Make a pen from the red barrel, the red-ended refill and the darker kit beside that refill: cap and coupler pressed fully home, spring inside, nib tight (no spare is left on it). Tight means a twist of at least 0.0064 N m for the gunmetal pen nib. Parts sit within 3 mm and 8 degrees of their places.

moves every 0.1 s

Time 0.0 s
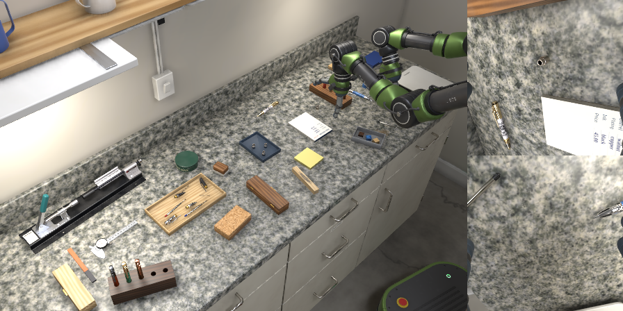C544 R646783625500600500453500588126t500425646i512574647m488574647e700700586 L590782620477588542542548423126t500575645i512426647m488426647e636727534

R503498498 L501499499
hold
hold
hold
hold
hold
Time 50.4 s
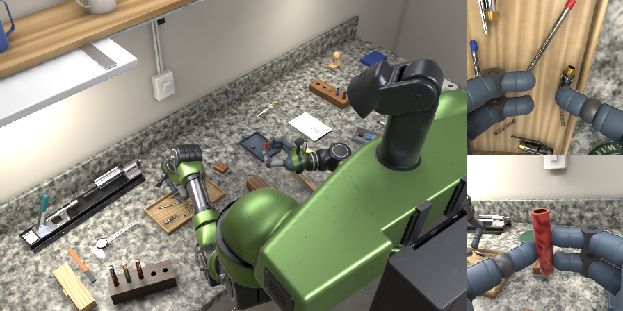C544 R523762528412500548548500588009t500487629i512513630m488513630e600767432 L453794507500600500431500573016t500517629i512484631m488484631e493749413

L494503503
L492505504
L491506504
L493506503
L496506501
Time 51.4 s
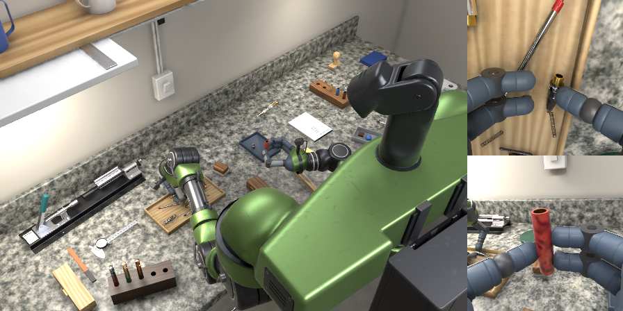C544 R523762528412500548548500588009t500487629i512513630m488513630e600767432 L451798508500600500431500573016t500517629i512484631m488484631e492748414

L503501495
L504501495
L505501494
L506501493
L506500493
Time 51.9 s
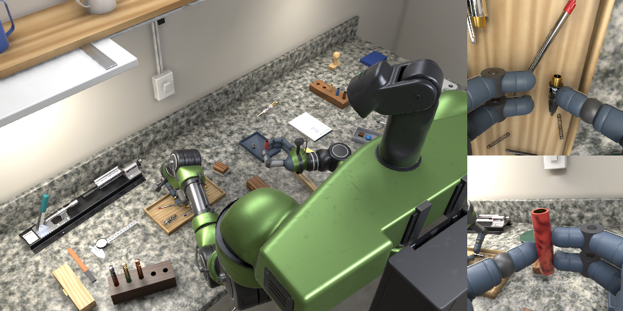C544 R523762528412500548548500588009t500487629i512513630m488513630e600767432 L452799507500600500431500573016t500517629i512484631m488484631e493750412

L505499493
L505498494
L504496495
L503493497t500500501
L500490502
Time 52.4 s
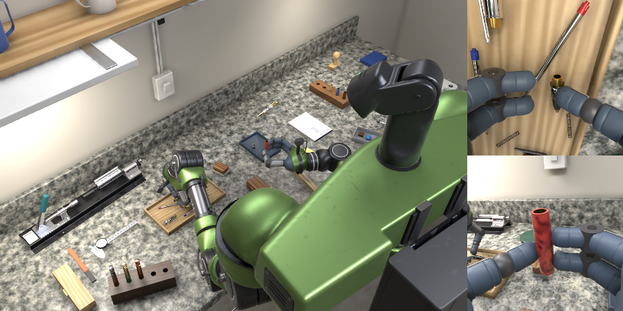C544 R523762528412500548548500588009t500487629i512513630m488513630e600767432 L454798505500600500431500573016t500517630i512484631m488484631e494751411

L498489508
L496489511
L496492511
L497494508t500500499
hold
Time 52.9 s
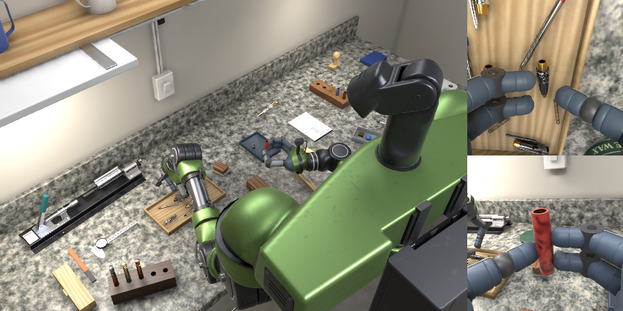C544 R523762528412500548548500588009t500487629i512513630m488513630e600767432 L453795509500600500431500573016t500517630i512484631m488484631e493748414

hold
hold
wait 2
L501499499500495500500t500499499i500501499m500501499
L501500499500491500500t500497499i500503499m500503499
L502501499500485500500t500499500i500501500m500501500
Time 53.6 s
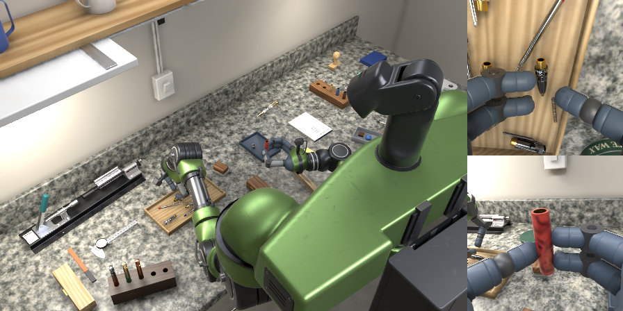C544 R523762528412500548548500588009t500487629i512513630m488513630e600767432 L453795509500600500429500570014t500516629i512485630m488485630e493748415

L503502499500481500500t500498499i500502499m500502499
L503502499500479500500t500500501i500500501m500500501
L503503499500479500500
L502504499500484500500
L501507499500490500500
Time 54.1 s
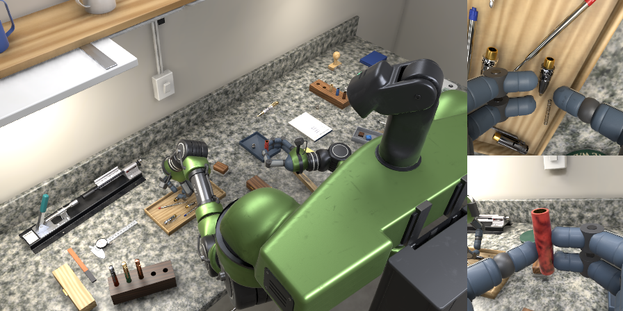C544 R523762528412500548548500588009t500487629i512513630m488513630e600767432 L454796509500600500413500550012t500515629i512486631m488486631e494746418

L501508499
L501509499
L501509499
L500508499
L500507498
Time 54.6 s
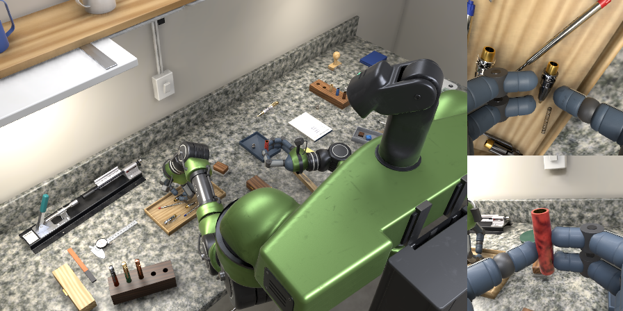C544 R523762528412500548548500588009t500487629i512513630m488513630e600767432 L454799510500600500411500546013t500515629i512486631m488486631e494746418

L500506498
hold
hold
L500501499t500501501
hold
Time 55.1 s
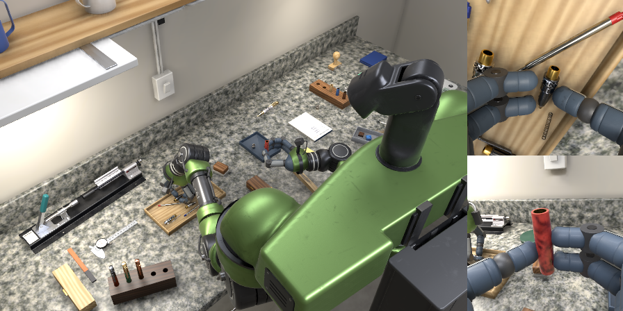C544 R523762528412500548548500588009t500487629i512513630m488513630e600767432 L454801509500600500411500546012t500515629i512486631m488486631e494746418

hold
Lt500502501
hold
hold
Lt500502501
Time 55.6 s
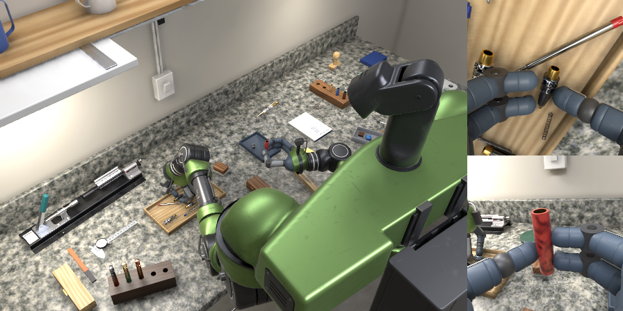C544 R523762528412500548548500588009t500487629i512513630m488513630e600767432 L454801509500600500411500546012t500515629i512486631m488486631e494746418

Lt500502501
Lt500496501i500506500m500505500
hold
Lt500495500m500505499
Lt500499499i500501499m500501499
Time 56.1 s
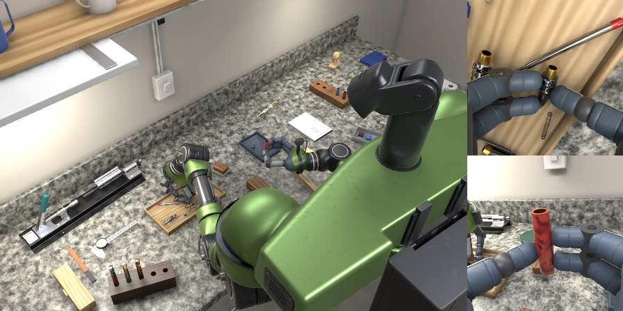C544 R523762528412500548548500588009t500487629i512513630m488513630e600767432 L454801510500600500411500546006t500512630i512489632m488489631e494746418

Lt500498498i500502498m500502499
Lt500497498i500503498
Lm500502499
Lt500498499
hold
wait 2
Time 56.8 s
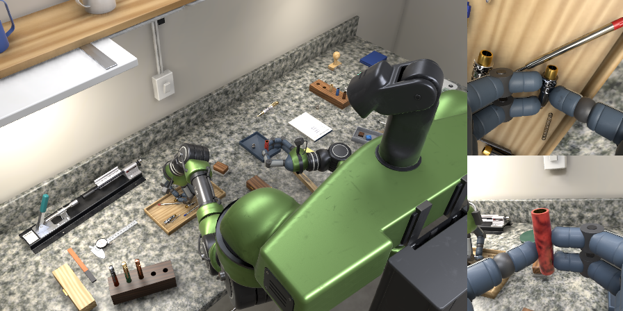C544 R523762528412500548548500588009t500487629i512513630m488513630e600767432 L454801510500600500411500546005t500512629i512489631m488490630e494746418

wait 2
L500498499
L500497499
L500496499
L500494499
L500492499i500502499m500501500
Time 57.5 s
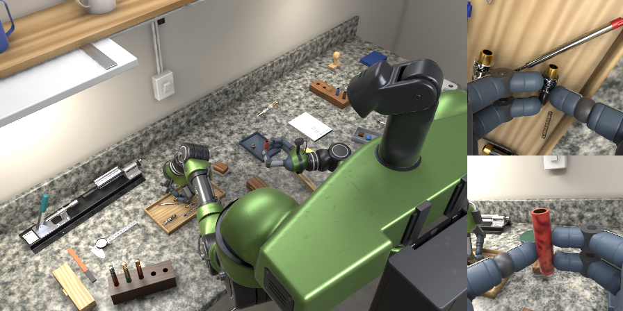C544 R523762528412500548548500588009t500487629i512513630m488513630e600767432 L454800510500600500411500546005t500512629i512490631m488490630e494746418

L500491498
L500489498
L500488499
L497488502499503501500
L494491506498507502500
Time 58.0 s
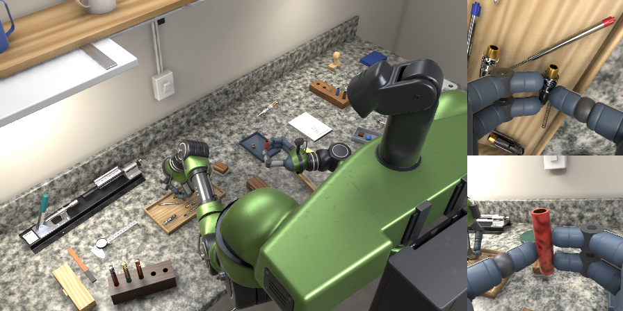C544 R523762528412500548548500588009t500487629i512513630m488513630e600767432 L454797509500600500411500546005t500512629i512490631m488490631e494746418

L490495510496511503500
L488498512496513504500
L488498512496513504500
L490499510497511504500
L493499507498508503500
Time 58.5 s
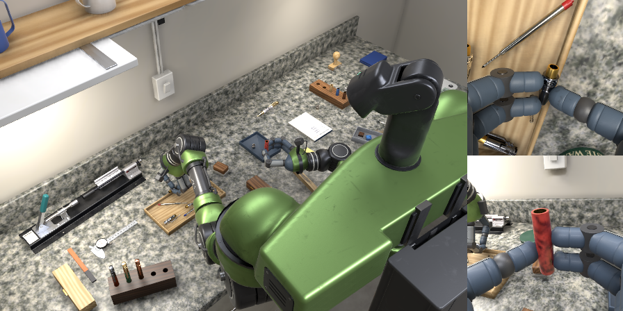C544 R523762528412500548548500588009t500487629i512513630m488513630e600767432 L450795514495600495420499560005t500512629i512490631m488490631e492741423

hold
hold
hold
hold
L500500499501499499500
L500502498501498498500
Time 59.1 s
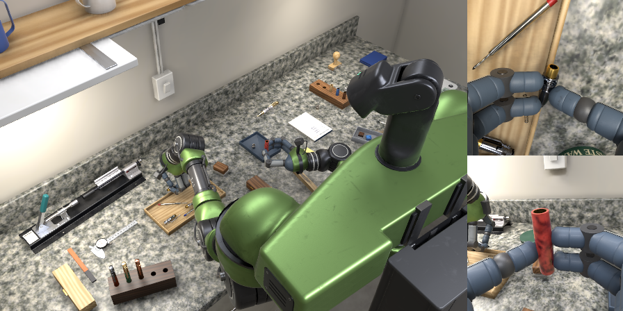C544 R523762528412500548548500588009t500487629i512513630m488513630e600767432 L449795515494600494422499563005t500512629i512490631m488490631e491740424

L500503498502498498500
L500504498
L500504498502499499500
Rm500496498 L500503499
hold
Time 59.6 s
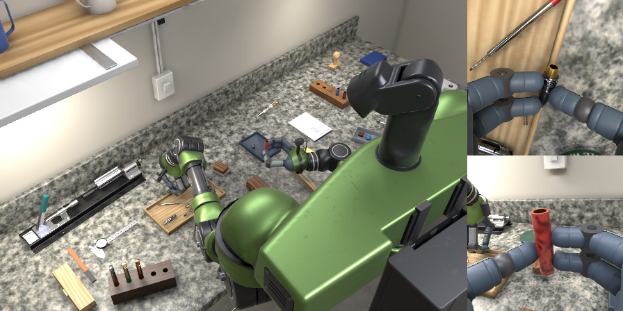C544 R523762528412500548548500588009t500487629i512513630m488513630e600767432 L449797515496600496421499561005t500512629i512490631m488490631e491740424

hold
hold
Lt500499500i500501500
Lt500500501i500501500m500500501
Lt500502500i500498500m500498500
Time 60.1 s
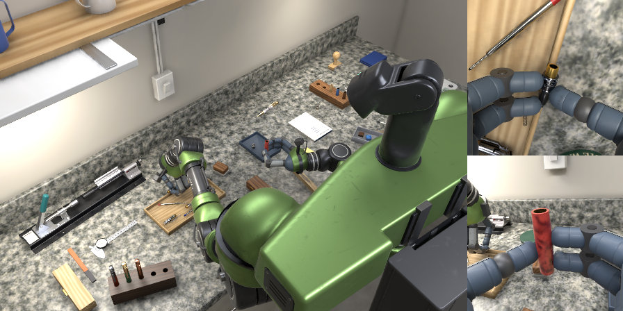C544 R523762528412500548548500588009t500487629i512513630m488513630e600767432 L449797515496600497421499561005t500512629i512490631m488490631e491740424

Lt500503500i500497500m500497500
Li500496500m500496500
Lt500502500
hold
Lm500499500
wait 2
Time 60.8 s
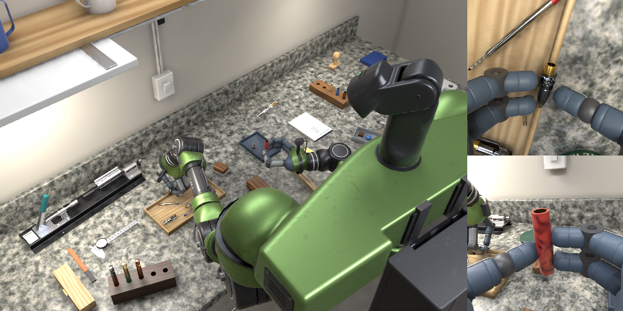C544 R523762528412500548548500588009t500487629i512513630m488513630e600767432 L449797515496600496421499561012t500515629i512486631m488486631e491740424

L500500498499500500500
L500501498498501502500
L500501499497502503500
L500502499496502504500
L500501499496502503500
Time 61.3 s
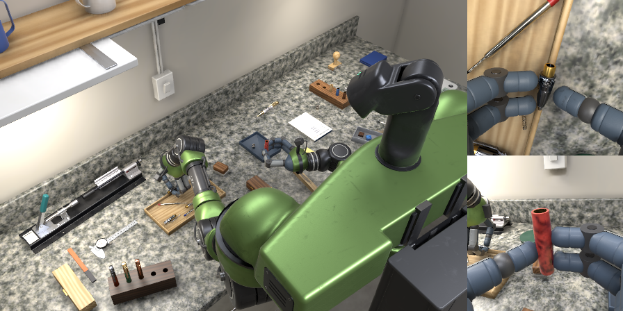C544 R523762528412500548548500588009t500487629i512513630m488513630e600767432 L449798515493600493422499562012t500515629i512486631m488486631e491740425

hold
hold
hold
L500499498500500501500
hold
hold
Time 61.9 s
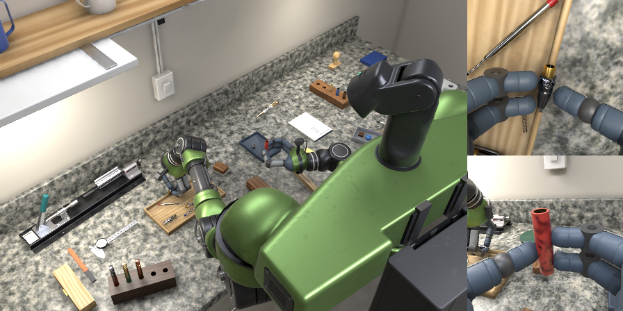C544 R523762528412500548548500588009t500487629i512513630m488513630e600767432 L449798515491599491422499563012t500515629i512486631m488486631e492739425

hold
Lt500496501i500505500m500505500
hold
Lt500495500i500506499m500505499
Lt500499499i500501499m500501499
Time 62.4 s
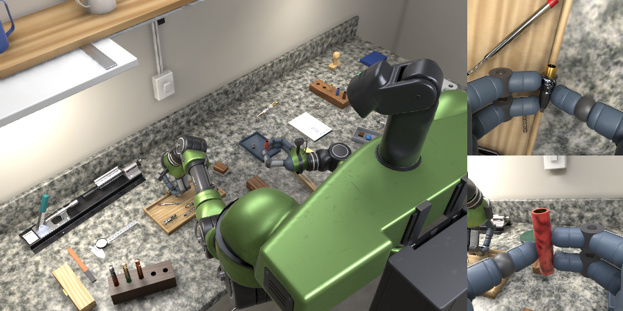C544 R523762528412500548548500588009t500487629i512513630m488513630e600767432 L449798515491599491422498563006t500513630i512489631m488489631e492739425

Lt500497497i500502498m500501498
L500500499t500496497i500503498m500502499
hold
hold
hold
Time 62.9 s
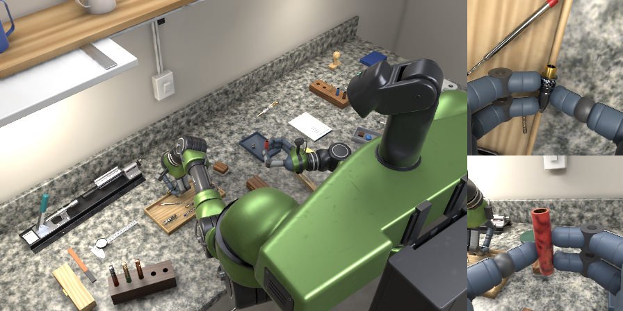C544 R523762528412500548548500588009t500487629i512513630m488513630e600767432 L449799515491599491422498563006t500512629i512489631m488489631e492739425

hold
hold
L500497499
L500494499
L500491499
L500489498
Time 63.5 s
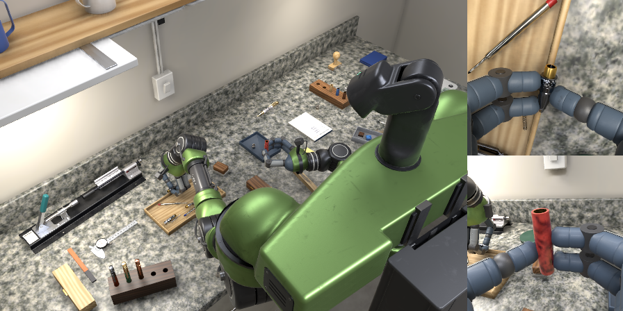C544 R523762528412500548548500588009t500487629i512513630m488513630e600767432 L449797515491599491422498563006t500512629i512489631m488489631e492739426

L500489498
L500490498
hold
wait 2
L500498499
hold
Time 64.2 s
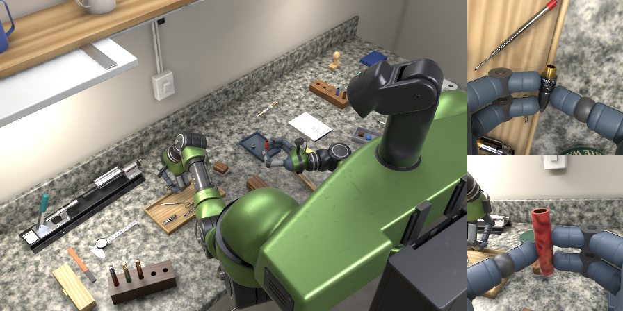C544 R523762528412500548548500588009t500487629i512513630m488513630e600767432 L449794515491599491422498563006t500512629i512489631m488489631e492739425

hold
hold
L500497499
L501494499500500499500
L503490498500498497500
L507486498500495495500
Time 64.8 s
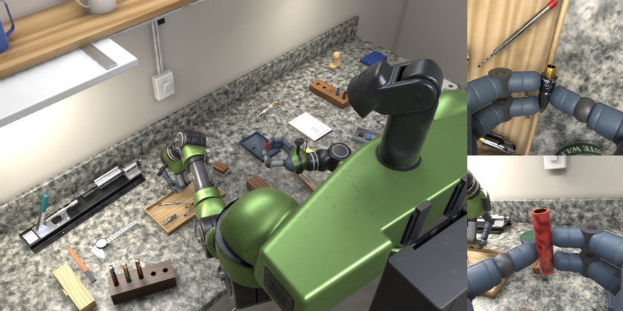C544 R523762528412500548548500588009t500487629i512513630m488513630e600767432 L449793515492599491422500562006t500512629i512489631m488489631e492739426

L512484498500490491500t500498499m500503498
L517484498499486488500
L520484497499482486500
L521485496498481484500
L521485496498480483500
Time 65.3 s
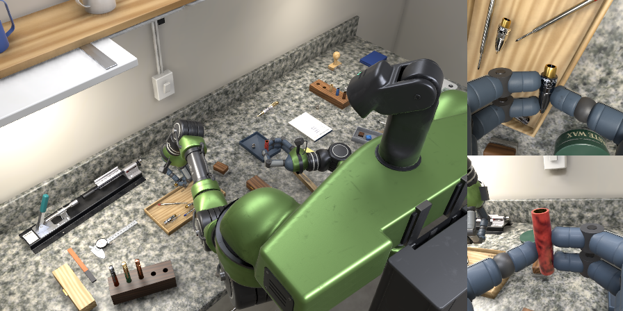C544 R523762528412500548548500588009t500487629i512513630m488513630e600767432 L455788514508599490413512548006t500512629i512489631m488490630e491735428

L521486496498480483500
L521488496497480483500
L520488496497480483500
L519490495497480483500
L518492495497480483500
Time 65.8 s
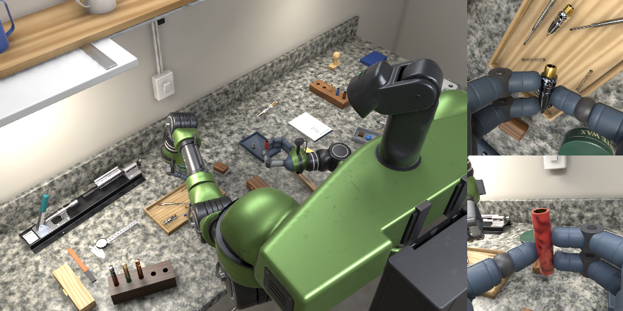C544 R523762528412500548548500588009t500487629i512513630m488513630e600767432 L465783513535593493409536520006t500512629i512489631m488490630e488731431

L517494495497481483500
L517495496497481483500
L517497496496481483500
L517498496496480483500
L518499497496480483500
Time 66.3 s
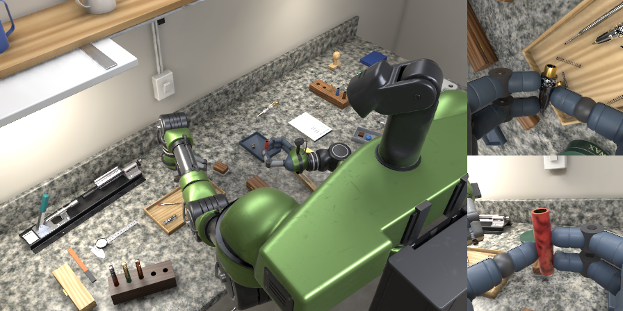C544 R523762528412500548548500588009t500487629i512513630m488513630e600767432 L472781512556583501417556494006t500512629i512489631m488490630e485730431

L518499497496480483500
L519500498496481483500
L520501499496481483500
L521502499496481483500
L522502500496481482500
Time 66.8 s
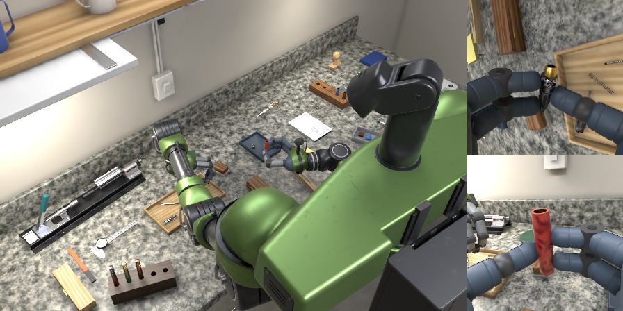C544 R523762528412500548548500588009t500487629i512513630m488513630e600767432 L480782513571569513436572471006t500512629i512489631m488490630e483731430

L523501501495481482500
L523500502495481482500
L523500502495482482500
L523500502495482483500i500504497m500502499
L522498503494482483500
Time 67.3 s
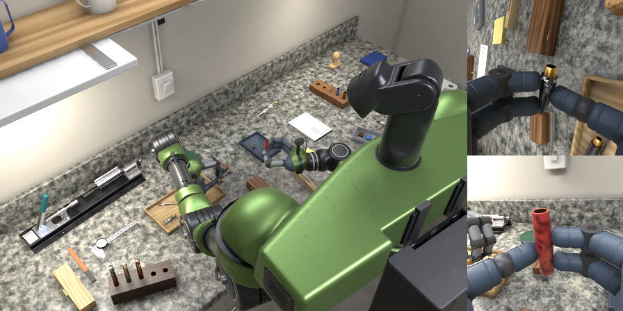C544 R523762528412500548548500588009t500487629i512513630m488513630e600767432 L489782514580552528464581453006t500512629i512489630m488490630e483734427

L520497503494483483500
L515498501495487487500
hold
hold
L501499499
